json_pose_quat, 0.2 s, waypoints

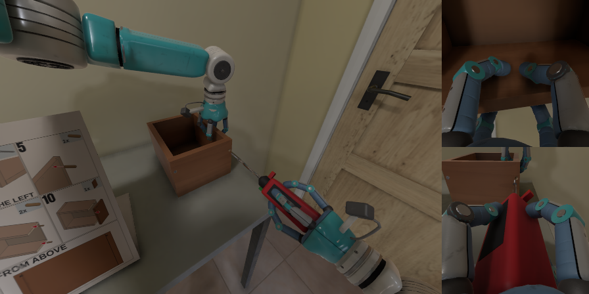R 402 -5 94, 57 82 0, 59 -40 -70, 35, tips 0 -25 122, 23 0 123, 0 23 123, -25 0 123. L 565 231 101, 11 14 -98, -19 97 12, 19, tips 0 15 122, 16 0 122, 0 -17 122, -18 0 122. Base. Head 22 35. Camera 158 33 370, 75 31 -58, 38 -93 0
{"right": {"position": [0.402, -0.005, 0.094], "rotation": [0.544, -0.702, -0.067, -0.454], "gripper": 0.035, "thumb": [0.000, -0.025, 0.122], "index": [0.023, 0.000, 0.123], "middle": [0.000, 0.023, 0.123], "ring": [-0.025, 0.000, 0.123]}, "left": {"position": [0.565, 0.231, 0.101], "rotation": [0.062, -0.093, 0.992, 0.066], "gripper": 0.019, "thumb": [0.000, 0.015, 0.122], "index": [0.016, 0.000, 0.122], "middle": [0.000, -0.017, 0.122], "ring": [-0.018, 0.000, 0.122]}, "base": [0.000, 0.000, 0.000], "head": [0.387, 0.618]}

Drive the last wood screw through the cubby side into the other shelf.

{"right": {"position": [0.408, -0.002, 0.093], "rotation": [0.548, -0.697, -0.067, -0.458], "gripper": 0.020, "thumb": [0.000, 0.002, 0.107], "index": [-0.015, 0.000, 0.097], "middle": [0.000, -0.014, 0.097], "ring": [0.013, 0.000, 0.098]}, "left": {"position": [0.565, 0.231, 0.102], "rotation": [0.061, -0.093, 0.992, 0.067], "gripper": 0.004, "thumb": [0.000, -0.011, 0.104], "index": [-0.018, 0.000, 0.095], "middle": [0.000, 0.019, 0.094], "ring": [0.017, 0.000, 0.095]}}
